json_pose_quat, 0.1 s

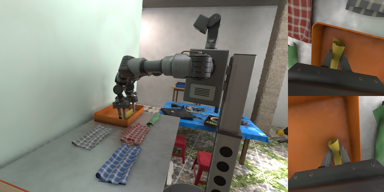R 594 -108 44, -21 -3 -98, -97 -15 21, 24. L 565 75 44, -20 -4 -98, 97 14 -21, 24. Base. Camera -19 984 452, 41 -88 -21, -89 -44 8
{"right": {"position": [0.594, -0.108, 0.044], "rotation": [0.080, 0.755, -0.647, -0.070], "gripper": 0.024}, "left": {"position": [0.565, 0.075, 0.044], "rotation": [0.066, -0.649, -0.754, 0.080], "gripper": 0.024}, "base": [0.000, 0.000, 0.000]}

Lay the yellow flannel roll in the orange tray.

{"right": {"position": [0.600, -0.107, 0.040], "rotation": [0.063, 0.757, -0.648, -0.056], "gripper": 0.022}, "left": {"position": [0.572, 0.076, 0.039], "rotation": [0.056, -0.650, -0.755, 0.066], "gripper": 0.022}}
